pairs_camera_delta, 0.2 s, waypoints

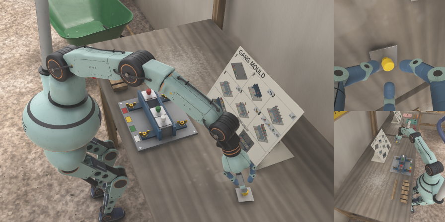R 265 251 1189, 35 80 49, 78 4 -62, 35, tips 0 -26 146, 23 13 147, -22 13 146. Base. Camera 1076, 0 -71 -70

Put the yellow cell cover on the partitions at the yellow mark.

position x=+6 y=+20 z=+9 grip=-9 thumb thumb_x=+0 thumb_y=+5 thumb_z=+0 index index_x=-5 index_y=-3 index_z=-1 middle middle_x=+4 middle_y=-2 middle_z=+0 | base forward=+0 left=+0 turn_left=+0.0
